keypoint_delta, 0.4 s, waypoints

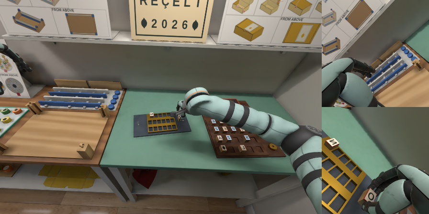R 104 448 396, 0 100 -1, -10 1 99, 19, tips 13 23 104, 20 55 105, 5 55 105. L -353 181 273, -1 100 0, 13 0 -99, 81, tips 13 10 103, 18 -89 104, 3 -90 105. Base. Camera 509, 2 70 71, 100 -3 0

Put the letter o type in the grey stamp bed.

R416502529498500518501500489t502515495i499492498m500493497 L499500500501500500501500500 B500500500
